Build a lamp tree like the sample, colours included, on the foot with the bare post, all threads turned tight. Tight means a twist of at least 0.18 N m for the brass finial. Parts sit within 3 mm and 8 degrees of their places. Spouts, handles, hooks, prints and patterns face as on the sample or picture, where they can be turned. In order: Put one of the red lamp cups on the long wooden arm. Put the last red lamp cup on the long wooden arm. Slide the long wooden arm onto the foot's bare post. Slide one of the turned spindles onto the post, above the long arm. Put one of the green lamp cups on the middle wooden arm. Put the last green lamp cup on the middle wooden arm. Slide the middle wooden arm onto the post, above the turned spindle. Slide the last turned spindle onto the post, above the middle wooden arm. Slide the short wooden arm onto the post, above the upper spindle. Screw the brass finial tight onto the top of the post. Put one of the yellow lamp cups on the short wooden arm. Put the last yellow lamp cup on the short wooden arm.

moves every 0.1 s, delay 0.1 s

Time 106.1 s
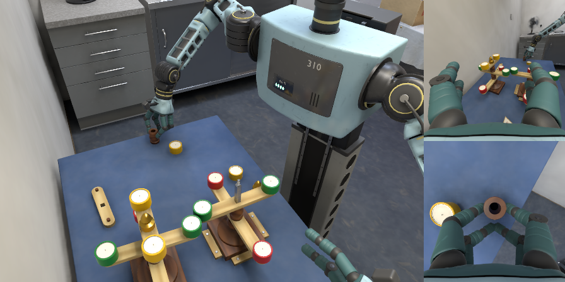C541 R449694490477593472423500564027t519479630i519522631m481505625r481495625e509600548 L527621314423507563563513576112t519566631i519434631m481434631r481566631e617633337

R497483491t499523491i500464482m500485492r500515492
R495478483500499500500t499522492i500465484m500486493r500514493
R493473472500496500500t500521492i500467484m500487493r500512493
R492469463500493500500t500520493i500469486m500489494r500511494e481504495
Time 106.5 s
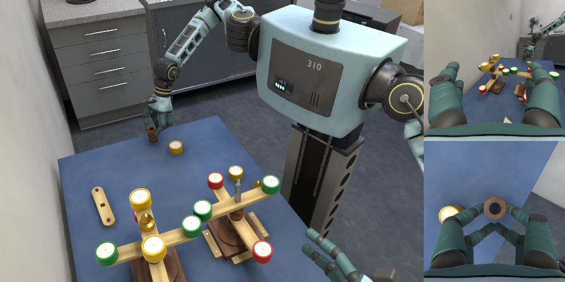C541 R447688487477593472422500563027t518479630i519523631m481505626r481495626e507599548 L527621314423507563563513576112t519566631i519434631m481434631r481566631e617633337

R492467453500490500500t500519493i500470487m500490495r500510495e472506492
R493465447499489500500t500518494i500471488m500491496r500509496
R497465443499489500500r500508496
R501466442500489500500t500517494i500472488m500492496
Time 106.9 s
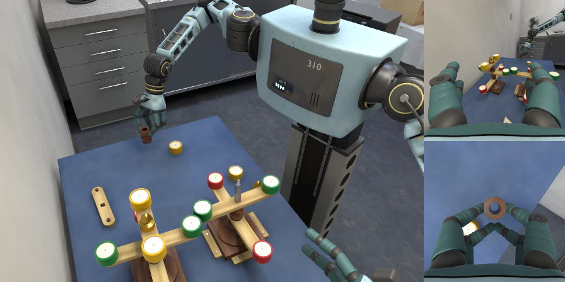C541 R444677470481593470416500554027t518479631i519523631m481506626r481494626e496601544 L527621314423507563563513576112t519566631i519434631m481434631r481566631e617633337

R506467441500489501500i500473489r500508496
R511467442499489501500m500493496r500507496
R516468442499489500500t500516495r500507497
R521468444499489500500
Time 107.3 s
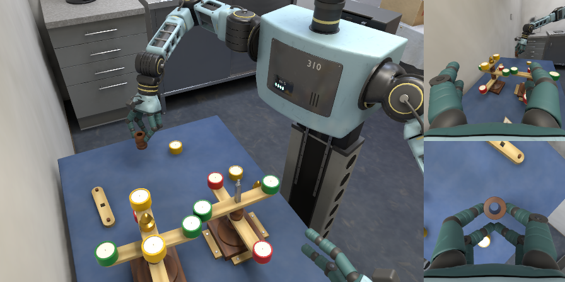C541 R446665449485593468409500542028t518479631i519523631m481506626r481494626e480600536 L527621314423507563563513576112t519566631i519434631m481434631r481566631e618633337

R526469446500489500500i500474490m500493497
R531470448499489500500
R536472450499489500500
R540472453499489500500e470485455
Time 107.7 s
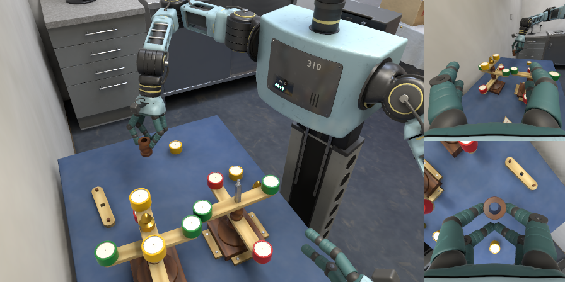C541 R455655429489593466404500530028t518479631i519523631m481506626r481494626e467597522 L527621314423507563563513576112t519566631i519434631m481434631r481566631e618633337

R544473456499489500500i499475490m500494497r500506497e473481453
R548475460500489500500t500515495i499475490r500505497
R552477463500489499500
R554478465499489499500m500495497
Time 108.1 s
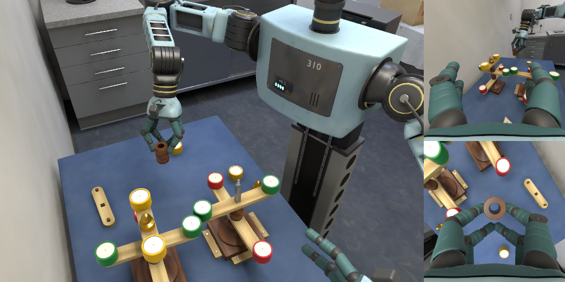C541 R471645413493593465401499517028t518479631i519523631m481506626r481494626e457590505 L527621314423507563563513576112t519566631i519434631m481434631r481566631e618633337

R556480468499489499500i499475490m500494497
R558482470499489500500
R560484473499489499500e498480442
R560486474499489499500e503480441
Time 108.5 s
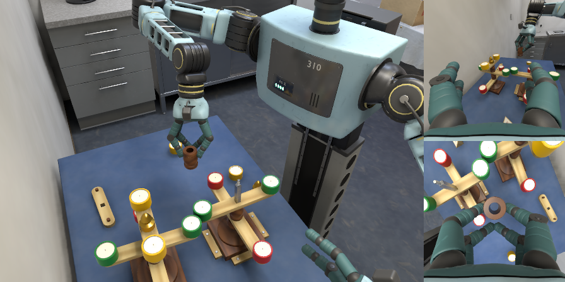C541 R490639402498594465400499504028t518479631i519523631m481506626r481494626e454583485 L527621314423507563563513576112t519566631i519434631m481434631r481566631e618633337

R554489476499489499500
R546493479500489499500
R533497483500488499500t500516495i499474490r500506497
R521499487499489499500
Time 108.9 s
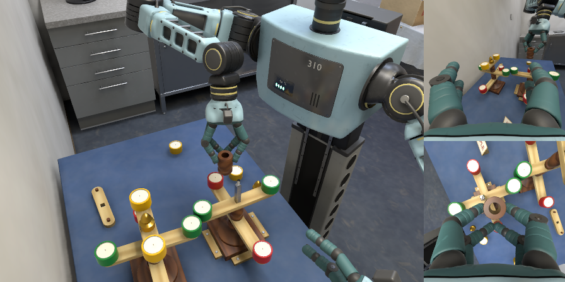C541 R509635393503594465400499490028t518479631i519523631m481506626r481494626e456579467 L527621313423507563563513576112t519566631i519434631m481434631r481566631e618633337

R510500493
R504500498499496499500
hold
Ri499475490
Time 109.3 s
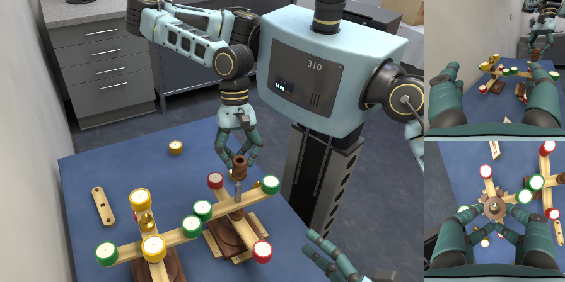C541 R513635390506593465402500482028t518479631i519523631m481506626r481494626e457579464 L527621313423507563563513576112t519566631i519434631m481434631r481566631e618633337

R500499501i499475490
Rt500515495i499475490
R500502501i499475490
R499506501500500501500i499475490
R499510501i499474490
